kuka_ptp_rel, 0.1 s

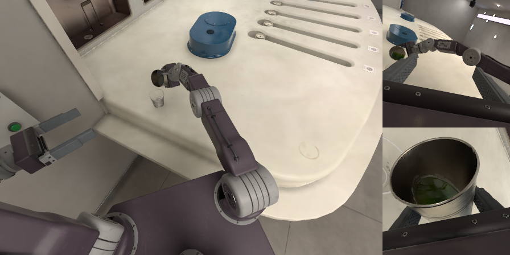R joints -2 79 33 30 22 64, 785 -113 123, 73 22 -65, 67 -2 74, 85. L joints 53 17 127 65 102 42, 349 186 394, 43 -90 -7, -88 -44 18, 110. Torso joints 819. Camera 11 -21 768, 52 -17 -84, -30 -95 0

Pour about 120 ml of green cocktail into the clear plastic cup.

R: GRIP(74.9)
